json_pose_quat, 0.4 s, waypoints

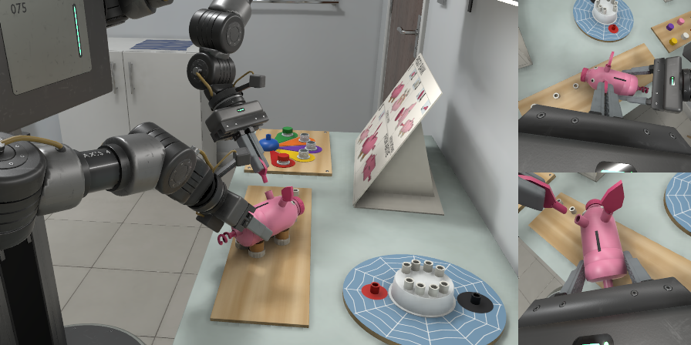R 531 -4 836, 34 62 -71, 88 -47 1, 65. L 517 75 924, 60 -30 -74, -44 -90 1, 4. Camera 832 -777 1305, -32 86 -40, 94 35 1
{"right": {"position": [0.531, -0.004, 0.836], "rotation": [0.193, -0.791, -0.478, -0.330], "gripper": 0.065}, "left": {"position": [0.517, 0.075, 0.924], "rotation": [0.085, 0.910, -0.209, 0.349], "gripper": 0.004}}

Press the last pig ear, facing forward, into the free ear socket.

{"right": {"position": [0.532, -0.004, 0.835], "rotation": [0.194, -0.791, -0.477, -0.330], "gripper": 0.055}, "left": {"position": [0.520, 0.072, 0.918], "rotation": [0.085, 0.902, -0.226, 0.357], "gripper": 0.000}}
